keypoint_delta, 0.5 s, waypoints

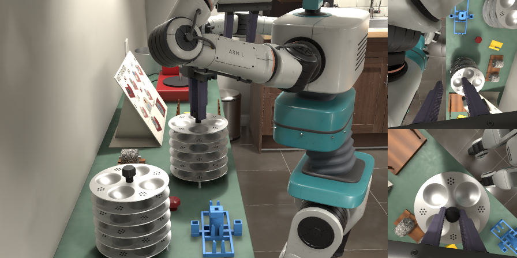R 6 487 1319, 0 100 0, 57 0 -82, 30. L 106 263 1150, -5 97 25, -98 0 -18, 42. Base. Camera 1495, -1 38 93, 100 2 0

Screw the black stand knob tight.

R500500500539500475460500524 L500500500 B500500500
